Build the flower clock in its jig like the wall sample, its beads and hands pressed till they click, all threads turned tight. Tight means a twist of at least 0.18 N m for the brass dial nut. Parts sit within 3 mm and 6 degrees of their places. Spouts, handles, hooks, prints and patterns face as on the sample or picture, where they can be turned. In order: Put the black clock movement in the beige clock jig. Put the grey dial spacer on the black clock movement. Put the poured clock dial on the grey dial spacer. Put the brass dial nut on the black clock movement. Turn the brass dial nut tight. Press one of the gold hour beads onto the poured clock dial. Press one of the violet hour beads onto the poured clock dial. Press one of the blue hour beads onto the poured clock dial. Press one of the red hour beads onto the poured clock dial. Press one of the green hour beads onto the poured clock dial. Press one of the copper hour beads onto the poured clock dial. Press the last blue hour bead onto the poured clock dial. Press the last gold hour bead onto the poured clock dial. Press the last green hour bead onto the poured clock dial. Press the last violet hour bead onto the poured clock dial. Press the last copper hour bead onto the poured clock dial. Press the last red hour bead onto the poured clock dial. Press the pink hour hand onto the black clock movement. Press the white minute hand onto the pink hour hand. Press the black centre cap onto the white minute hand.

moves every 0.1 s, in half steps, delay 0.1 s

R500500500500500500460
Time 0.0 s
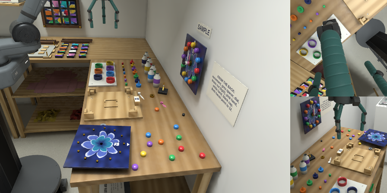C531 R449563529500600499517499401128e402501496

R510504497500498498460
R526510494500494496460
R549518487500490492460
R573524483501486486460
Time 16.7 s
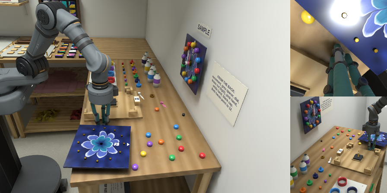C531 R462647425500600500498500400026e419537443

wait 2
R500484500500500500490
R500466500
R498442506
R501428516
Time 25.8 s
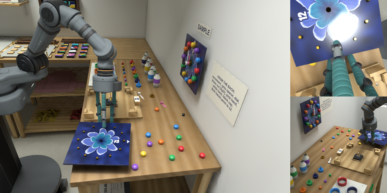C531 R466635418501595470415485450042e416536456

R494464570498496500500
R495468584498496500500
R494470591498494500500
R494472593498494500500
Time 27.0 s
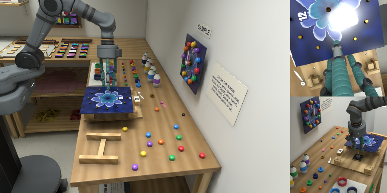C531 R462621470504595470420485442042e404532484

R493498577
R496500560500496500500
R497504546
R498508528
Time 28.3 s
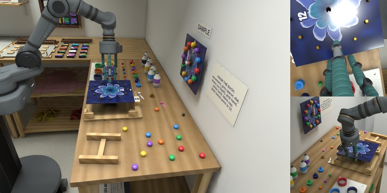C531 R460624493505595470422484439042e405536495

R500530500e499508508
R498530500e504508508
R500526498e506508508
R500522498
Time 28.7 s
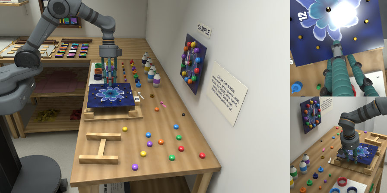C531 R460629493506595470423485438042e405537496

R500514500
R500510502
R500506500
hold
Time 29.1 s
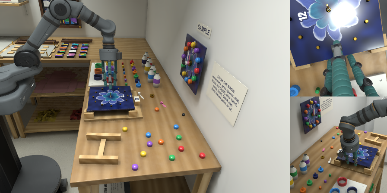C531 R460634493506595470423485438042e406539496

hold
hold
R500502500
R500506500
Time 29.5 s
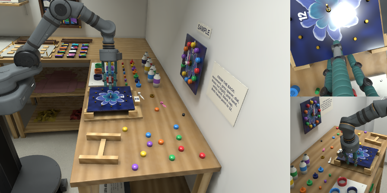C531 R460634493506595470423485438042e406539496

R500510500
R500510500
R500508500
R500508500
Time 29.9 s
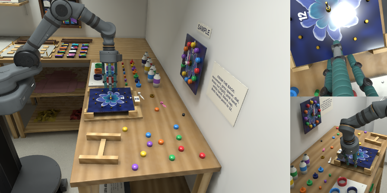C531 R461636493506595470423485438042e407539497

hold
hold
hold
hold
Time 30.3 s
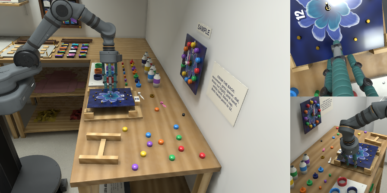C531 R461637493506595470423485438042e407540498

hold
R500498500
R500494500
R500492500
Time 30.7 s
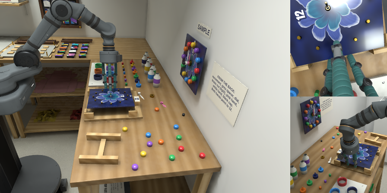C531 R460637493506595470423485438041e407540497

R500494502498502500500
R498498502498500500500
R496500500
hold
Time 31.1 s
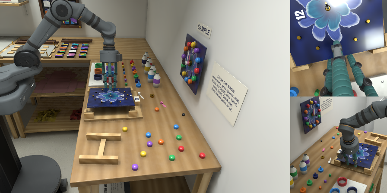C531 R460636493505595470423485438041e407540497

R498498498498502500500
R500498498498500500500
R500498496
R502498498
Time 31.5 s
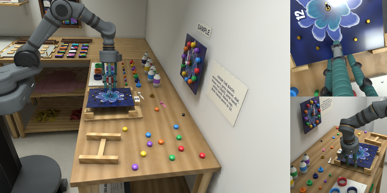C531 R460636493505595470423485438041e407539497

R504498498
R504498502
R500498502
hold
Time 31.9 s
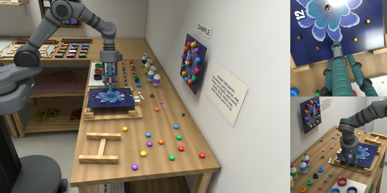C531 R461636493505595470423485439041e407539497

R498500500
R498502500
R498504500
R500506500
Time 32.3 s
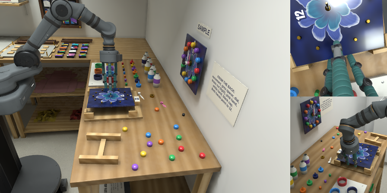C531 R460636493505595470423485438041e407539497

R500506500
hold
hold
R500498500
R500494500498498500500
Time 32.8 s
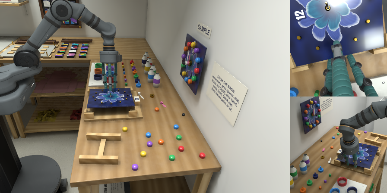C531 R461637493506595470423485438041e407540497

R502492502498500500500
R502494504500504500500
R498498502500500500500
R494500500500498498500
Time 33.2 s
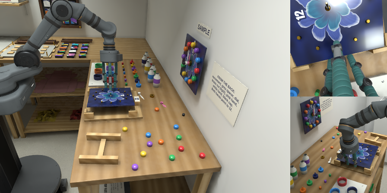C531 R461636493505595470422485439041e408540497

R496498498498500498500
R498498498498502500500
R500498496498500502500
R498498496498498500500
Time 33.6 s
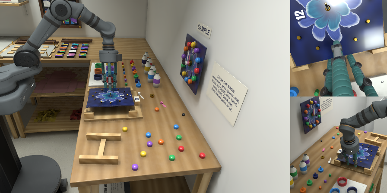C531 R460636493505595470422485439041e407539497

R502498498
R506498500498502500500
R504500502
R500500502500498500500
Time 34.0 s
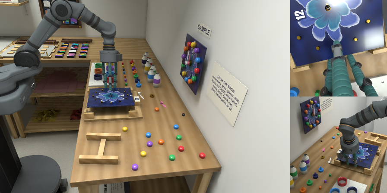C531 R461636493505595470422485439041e407539497

R498498502
R498498500
R498502500498502500500
R500504500
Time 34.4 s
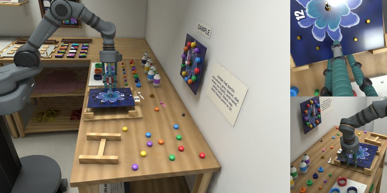C531 R460636493505595471423485438041e407539497

R500504500
R500504500
R498504500
hold
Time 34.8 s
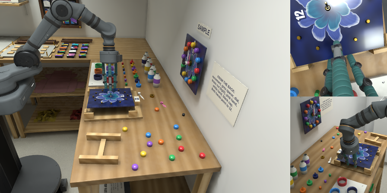C531 R461637493505595471422485439041e408540497

hold
R498498498498498500500
R500494500498496500500
R502492502498500500500
R504494506498504498500
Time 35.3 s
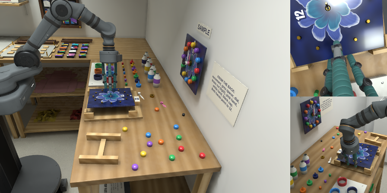C531 R461636493505595470423485438041e407539497

R498498502498500498500
R492500500500496498500
R494500498500500500500
R500498500498504500500
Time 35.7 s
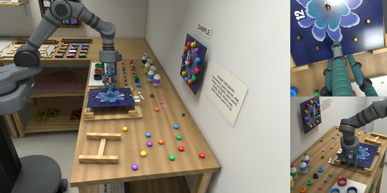C531 R460636493506595470423486438041e407539497

R500498496498502500500
R498498494500496500500
R502498496500500500500
R506498500498504500500
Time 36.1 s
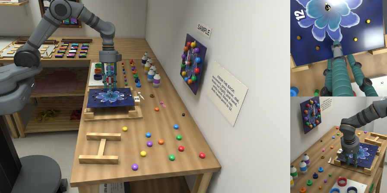C531 R460636493506595471423486438041e406539496

R504498502498500500500
R498498504498494500500
R498498502498496500500
R498500502498502500500
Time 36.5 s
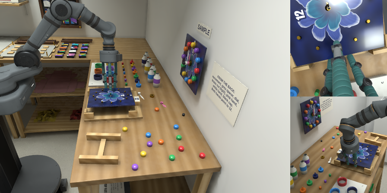C531 R461636493506595470423485437041e407539497

R500502500
R500504500
R498506500
R498506500
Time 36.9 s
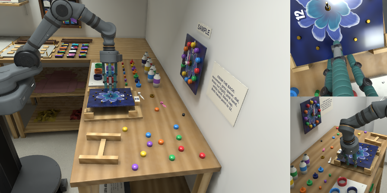C531 R461637493505595470423485438041e408539497

hold
hold
R498502498502500500500
R498500498504500502500
R498500498508500501500
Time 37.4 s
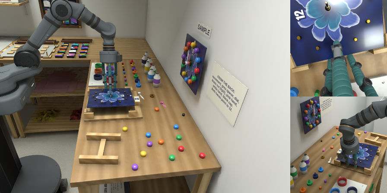C531 R460637493505596471423486438041e407539496

R500500498510500501500
R500500498510500501500
R502500498508500501500
R502500498506500502500
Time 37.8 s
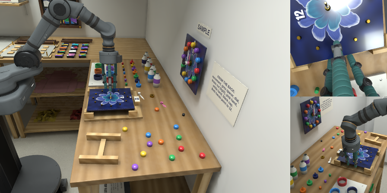C531 R460637493504598479423490437041e407538493

hold
R500500500500500500500
hold
hold
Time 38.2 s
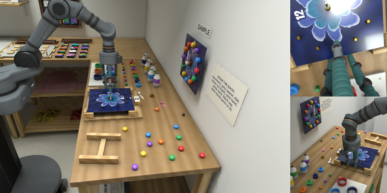C531 R460637493503598483423492437041e407537491

R500500500500500500516
hold
hold
hold
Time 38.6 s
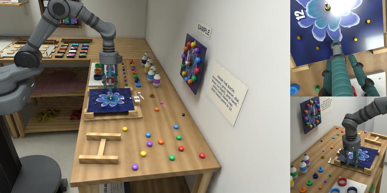C531 R460637493503599483423492437053e408537491

hold
hold
R500496500
R498486502
R500476502
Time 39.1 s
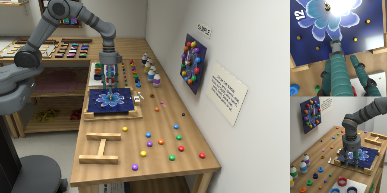C531 R460637493503598483423492437057e407537491

R500472502500496500500
R512476499498486498488
R530482500498476498500
R548492501498468498500
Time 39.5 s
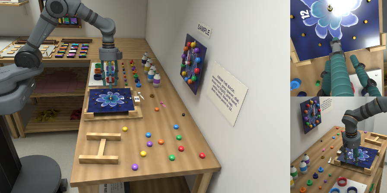C531 R461632493504598483425492435057e406535491

R562498500496466496500
R566500502496464496500
R566500502498464496500
R568500500498464496500
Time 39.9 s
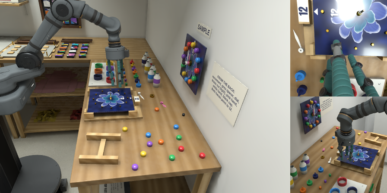C531 R473630493511598482445491417045e412539490

R568500500498464494500
R568500502498464494500
R566500504498464494500
R566502502496464496500
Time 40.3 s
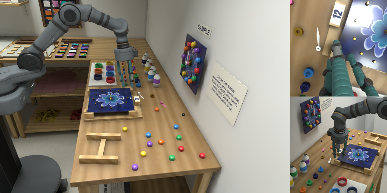C531 R488630494518597484469490406045e420543489

R566504502496462496500
R568504502498464494500
R566506502498464494500
R564510502498464494500
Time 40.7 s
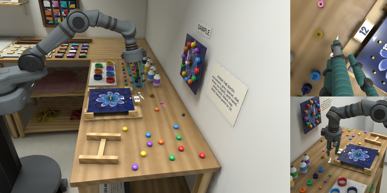C531 R500631494523596486492487401045e429550487

R564516502498464494500
R560518502498464496500
R556520502498466496500
R542522501500474496500
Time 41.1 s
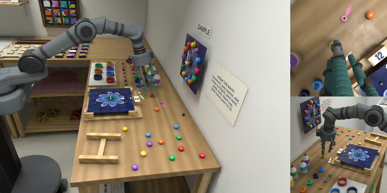C531 R516634495529595491521485404045e438559484

R524520502500486496500
R512514501500494498500
R504508504
hold
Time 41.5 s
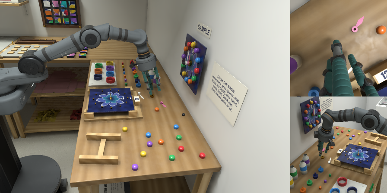C531 R522638495532595495534483407045e442565483

R500500500
hold
hold
R502516502
R502530504
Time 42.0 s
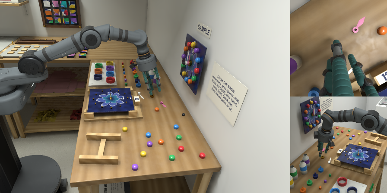C531 R522638495532595495534484407045e442566482

R502532504
R500526502
R500516500
hold
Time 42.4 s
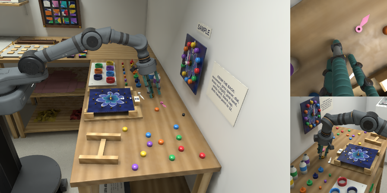C531 R522644496532595495534484407045e443568483

R502502498
R502502498500500500485
hold
R502502500
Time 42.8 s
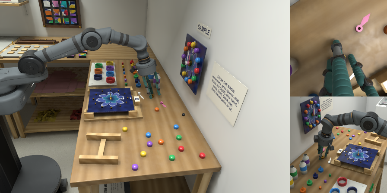C531 R522645496532595495533484407044e443568483

hold
hold
R500500500500500498497
hold
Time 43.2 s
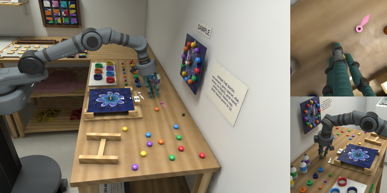C531 R522645496532595495533484407031e443568483

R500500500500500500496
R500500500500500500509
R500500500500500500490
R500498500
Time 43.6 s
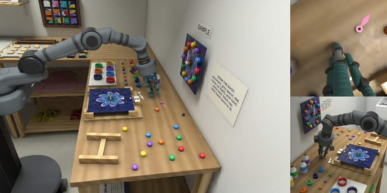C531 R522645496533594495533483407030e442567483

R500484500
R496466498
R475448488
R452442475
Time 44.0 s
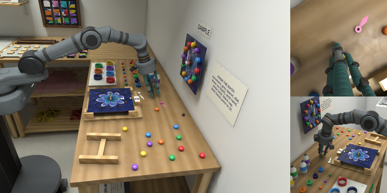C531 R522642495533594495533483407030e442566483

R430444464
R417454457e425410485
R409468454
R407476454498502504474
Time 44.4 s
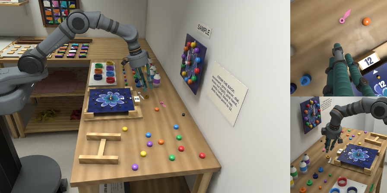C531 R509630488534594496534484407026e428546479

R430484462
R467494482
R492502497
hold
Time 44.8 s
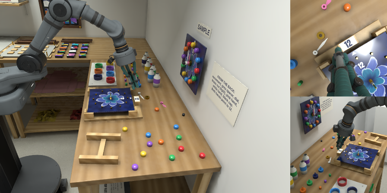C531 R495626481533594495533484407005e416536476

hold
R502488502500496500540
R508482505500490502540
R529496514500482504540
